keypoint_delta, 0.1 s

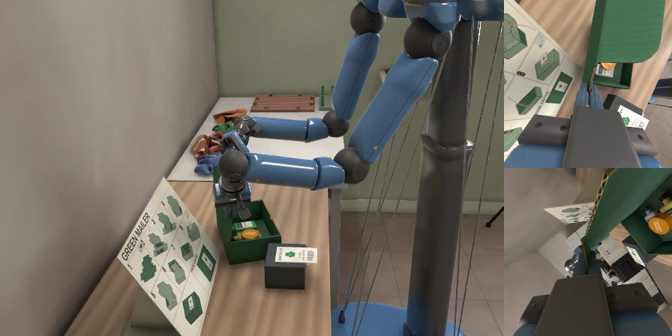R -105 627 1494, -25 24 -94, 47 88 10, 6. L -88 678 1272, -10 85 52, 98 -1 21, 6. Base. Camera 871, -2 39 92, 100 4 0

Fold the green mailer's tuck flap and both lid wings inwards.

R508519501496479500482472497 L500500500494499499505499502 B500500500
